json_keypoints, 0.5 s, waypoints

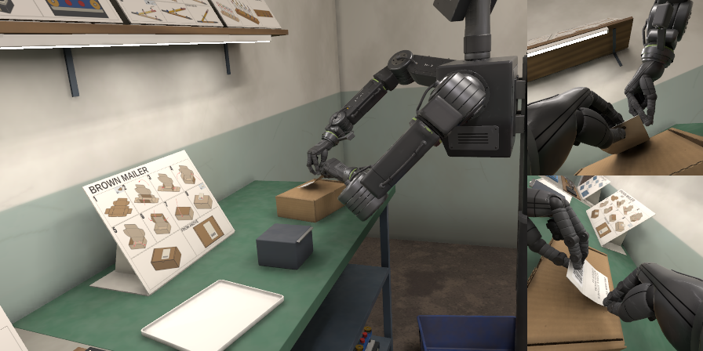R 582 -135 112, 3 20 -98, 60 78 18, 0, tips 10 38 103, 20 40 105, 5 47 105, -8 35 50, -18 34 46. L 528 -76 122, 77 -41 -49, -54 -1 -84, 0, tips 12 -34 104, 20 -42 105, 5 -43 105, -8 -36 47, -19 -35 42. Base. Camera -94 1362 517, 50 -83 -24, -86 -49 -9
{"right": {"points": [579.0, -159.2, 229.4, 576.4, -142.4, 110.2, 588.4, -126.8, 113.8], "thumb": [10.3, 38.3, 102.9], "index": [19.6, 39.8, 104.8], "middle": [5.4, 46.6, 105.3], "ring": [-8.1, 34.8, 50.4], "little": [-18.0, 33.6, 45.5]}, "left": {"points": [435.1, -27.1, 180.4, 522.4, -76.1, 113.5, 533.2, -75.9, 130.3], "thumb": [12.4, -33.7, 104.0], "index": [19.8, -42.1, 104.8], "middle": [4.8, -43.1, 105.4], "ring": [-8.3, -35.9, 47.1], "little": [-18.6, -35.2, 42.4]}, "base": [0.0, 0.0, 0.000]}

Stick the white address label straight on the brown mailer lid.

{"right": {"points": [590.9, -115.7, 207.3, 588.4, -98.8, 88.2, 600.3, -83.1, 91.8], "thumb": [10.6, 38.2, 103.1], "index": [19.3, 39.0, 104.8], "middle": [5.2, 44.8, 104.4], "ring": [-8.2, 34.8, 50.5], "little": [-17.8, 33.5, 45.5]}, "left": {"points": [429.7, -25.6, 152.5, 517.0, -74.6, 85.5, 527.7, -74.4, 102.3], "thumb": [13.5, -41.7, 101.5], "index": [18.5, -37.4, 102.8], "middle": [4.5, -38.9, 103.2], "ring": [-8.4, -34.5, 47.7], "little": [-18.1, -34.3, 43.1]}, "base": [-0.3, 0.2, 0.000]}
